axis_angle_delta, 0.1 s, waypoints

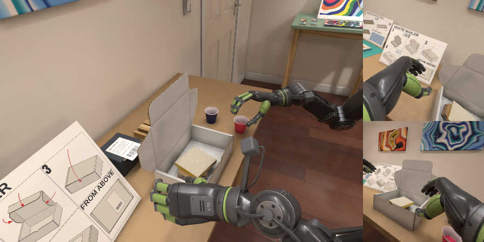R 482 -104 144, 54 61 -58, 75 -4 66, 50, tips 15 14 124, 21 79 126, 4 79 125, -12 80 122, -28 82 109. L 603 257 200, 54 -63 -56, -82 -55 -16, 50, tips 15 -15 124, 21 -79 125, 4 -80 126, -12 -80 122, -28 -82 109. Base. Camera 473 565 614, 26 -76 -60, -96 -29 -5

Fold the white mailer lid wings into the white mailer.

right position: 1.7 -1.5 0.6; rotation: 0.68 0.26 -0.69 13.6; gripper: 5.0; thumb: 0.0 -0.1 0.0; index: 0.0 0.0 0.0; middle: 0.0 0.0 0.0; ring: 0.0 0.1 0.0; little: 0.0 0.1 0.0
left position: 3.0 -1.5 -2.1; rotation: -0.94 -0.09 0.32 13.2; gripper: 4.9; thumb: 0.0 0.0 0.0; index: 0.0 0.0 0.0; ring: 0.0 0.0 0.0; little: 0.0 0.0 0.0
base: 0.0 0.0 0.0
